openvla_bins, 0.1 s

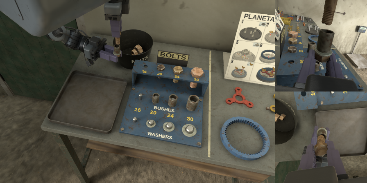R -73 -214 802, -1 62 79, -12 78 -62, 23. L -83 -141 897, 89 36 -28, -45 70 -56, 23. Base. Camera 804, 1 -62 -78

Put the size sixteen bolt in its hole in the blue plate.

143 124 131 126 141 145 31 128 128 128 128 128 128 1 128 128 128
